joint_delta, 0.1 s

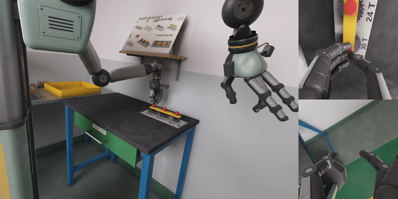R joints 119 87 -115 127 -74 -14 -137, 478 -426 1066, 42 -3 -91, -9 -100 -1, 50, tips 0 -35 145, 23 102 129, 0 33 147, -23 103 129. L joints 23 -4 0 86 -11 -108 31, 592 193 882, 3 0 -100, -94 -33 -3, 0, tips 0 8 145, 23 -3 145, 0 -6 147, -23 -3 145. Torso joints 815. Base. Camera 36 -644 1153, 51 82 -25, 86 -49 11

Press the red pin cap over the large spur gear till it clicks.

R500500500500500500500501t500500500i500501500m500500500r500500500 L500500500499500502500501t500498499i500499500m500504498r500499500 B500500500
